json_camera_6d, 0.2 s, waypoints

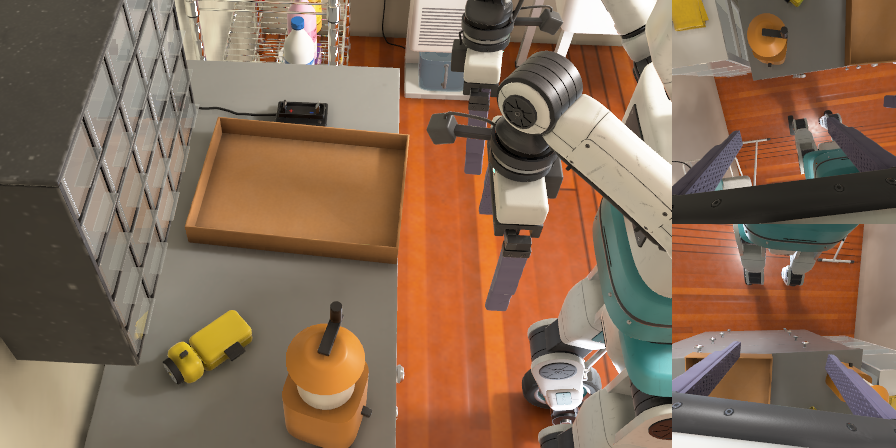R 215 -132 1186, 5 72 69, -20 68 -70, 128. L 188 33 932, 0 60 80, 6 -80 60, 128. Camera 1215, 0 -60 -80
{"right": {"position": [0.215, -0.132, 1.186], "rotation": [0.978, 0.103, -0.180, -0.201, 0.685, -0.700], "gripper": 0.128}, "left": {"position": [0.188, 0.033, 0.932], "rotation": [-0.998, -0.047, 0.031, 0.056, -0.799, 0.599], "gripper": 0.128}}

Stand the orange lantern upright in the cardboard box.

{"right": {"position": [0.205, -0.111, 1.190], "rotation": [0.950, 0.118, -0.290, -0.302, 0.584, -0.753], "gripper": 0.128}, "left": {"position": [0.188, 0.033, 0.932], "rotation": [-0.998, -0.046, 0.032, 0.056, -0.799, 0.599], "gripper": 0.128}}
